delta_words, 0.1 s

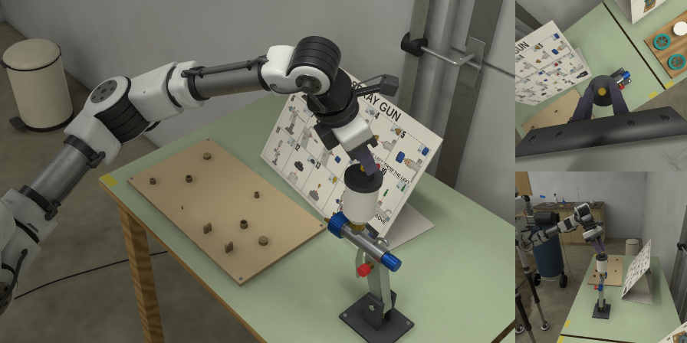R 173 682 823, 43 89 14, 32 0 -95, 29. Base. Camera 1030, 0 65 76, 100 1 0

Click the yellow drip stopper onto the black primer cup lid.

R left 15 up 17 near 9 tipright 1 open 24 B500500500
